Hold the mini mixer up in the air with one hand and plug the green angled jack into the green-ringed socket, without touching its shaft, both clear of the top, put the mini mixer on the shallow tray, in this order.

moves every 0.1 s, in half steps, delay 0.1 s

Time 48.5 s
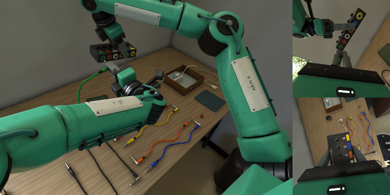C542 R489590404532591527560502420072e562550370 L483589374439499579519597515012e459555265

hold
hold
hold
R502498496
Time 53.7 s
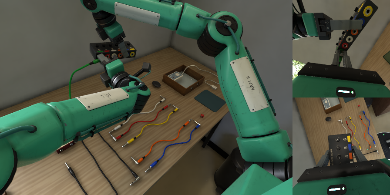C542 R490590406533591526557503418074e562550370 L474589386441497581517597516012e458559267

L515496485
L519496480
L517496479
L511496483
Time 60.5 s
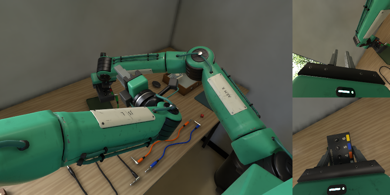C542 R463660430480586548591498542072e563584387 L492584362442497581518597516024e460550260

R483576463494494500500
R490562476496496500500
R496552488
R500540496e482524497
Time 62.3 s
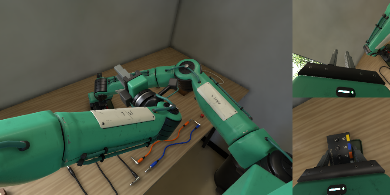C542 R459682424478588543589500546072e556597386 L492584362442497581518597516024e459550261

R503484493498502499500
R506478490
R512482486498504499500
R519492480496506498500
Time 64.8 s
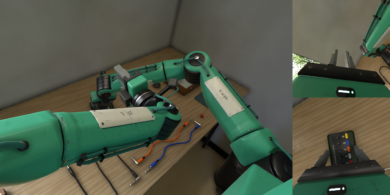C542 R466671414482590541591499541084e562588388 L492584362442497581518597516024e459550260

R502426496
R501442498
R501462498
R498480499
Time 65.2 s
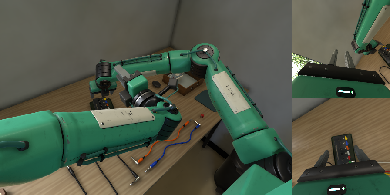C542 R467656414482590541591499541084e565581387 L492584362442497581518597516024e459550260

hold
hold
R502498496
hold
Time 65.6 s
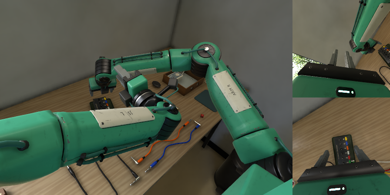C542 R466654414483590541591499541084e566580387 L492584362442497581518597516024e459550260

hold
hold
hold
hold
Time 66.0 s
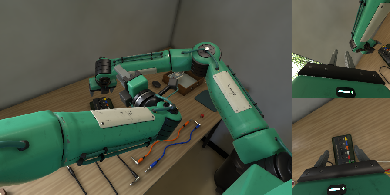C542 R466654414483590541591499541084e566580387 L492584362442497581518597516024e459550260

hold
hold
hold
hold
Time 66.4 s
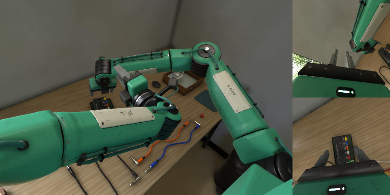C542 R466654414483590541591499541084e566580387 L492584362442497581518597516024e459550260

done
